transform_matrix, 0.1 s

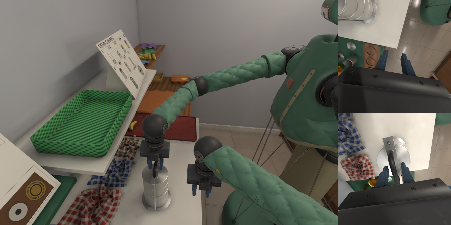R 756 336 227, 0 0 -100, -100 -5 0, 34. L 573 440 234, 0 0 -100, -100 0 0, 36. Base. Camera 653 844 827, 9 -84 -54, -99 -12 2
right matrix: 0.047 -0.999 -0.001 0.756 -0.999 -0.047 0.004 0.336 -0.004 0.001 -1.000 0.227; gripper: 0.034
left matrix: -0.001 -1.000 -0.004 0.573 -1.000 0.001 -0.001 0.440 0.001 0.004 -1.000 0.234; gripper: 0.036
base: 0.000 0.000 0.000

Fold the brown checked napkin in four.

right matrix: 0.047 -0.999 -0.001 0.756 -0.999 -0.047 0.004 0.336 -0.004 0.001 -1.000 0.240
left matrix: -0.001 -1.000 -0.004 0.573 -1.000 0.001 -0.001 0.441 0.001 0.004 -1.000 0.234
